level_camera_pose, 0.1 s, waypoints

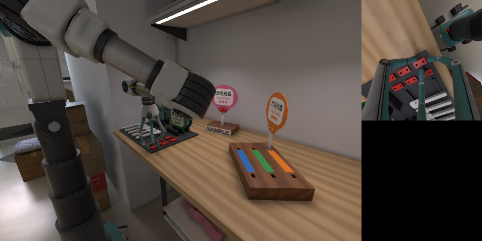R -149 359 736, 0 100 0, -94 0 34, 35, tips 0 -24 199, 21 12 199, -21 12 199. Base. Camera 1209, -1 31 95, 100 4 0
R463590434500600500406500534035t500500500i500500500m500500500 B500500500

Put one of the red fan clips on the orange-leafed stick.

R463592434500600500406500534035
